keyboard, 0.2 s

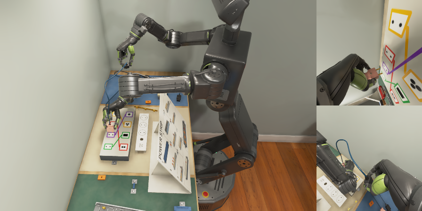R -157 637 957, 6 94 -33, -97 -3 -24, 10, tips 14 30 124, 15 65 125, 6 45 62, -10 43 56, -22 42 51. L -238 861 732, -1 50 -87, 100 -1 -2, 16, tips 18 -25 124, 15 -66 125, 7 -45 62, -10 -43 56, -22 -42 50. Base. Camera 1768, 0 70 72, 100 -1 0

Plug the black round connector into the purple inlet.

R> a4 f4 s5 x10 L> f3 k1 x15 thumb -1 0 0 index 0 0 1
